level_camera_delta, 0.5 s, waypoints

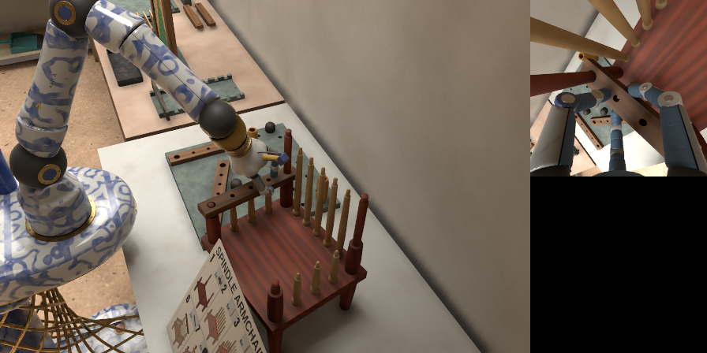R -2 798 845, 37 89 26, -72 45 -53, 33, tips 0 -20 144, 24 11 146, -26 10 146. Base. Camera 1064, 0 68 73, 100 1 0

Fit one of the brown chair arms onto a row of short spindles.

R500504499500499496486t500500499i491498497m511498496 B500500500
